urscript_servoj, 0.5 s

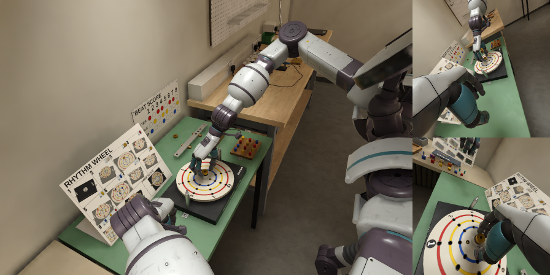R joints 135 34 -130 110 81 -22 21, 678 -12 100, 0 -2 -100, 50 87 -1, 36, tips 21 30 153, 33 87 154, 9 86 154. L joints 95 83 -69 112 111 -62 -43, 598 387 215, 1 0 -100, -42 91 0, 42, tips 22 -27 153, 34 -89 154, 9 -89 154. Torso joints 448. Base. Camera 246 748 923, 39 -70 -60, -89 -46 -4
servoj([2.3546, 0.5870, -2.2771, 1.9146, 1.4089, -0.3824, 0.3629]) # right
rq_move(178) # right
set_thumb([0.021, 0.030, 0.153]) # right
set_index([0.033, 0.087, 0.154]) # right
set_middle([0.009, 0.086, 0.154]) # right
servoj([1.6584, 1.4437, -1.1965, 1.9542, 1.9433, -1.0787, -0.7463]) # left
rq_move(164) # left
set_thumb([0.022, -0.027, 0.153]) # left
set_index([0.034, -0.089, 0.154]) # left
set_middle([0.009, -0.089, 0.154]) # left
set_torso([0.448])
set_base([0.000, 0.000, 0.0000])

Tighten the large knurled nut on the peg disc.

servoj([2.1517, 0.6543, -1.9949, 1.7859, 1.9262, -0.6248, -0.5522]) # right
rq_move(177) # right
set_index([0.033, 0.086, 0.154]) # right
servoj([1.6616, 1.4469, -1.1934, 1.9544, 1.9474, -1.0810, -0.7487]) # left
set_thumb([0.022, -0.026, 0.153]) # left
set_middle([0.009, -0.090, 0.154]) # left
set_torso([0.446])
set_base([0.000, 0.000, -0.0001])
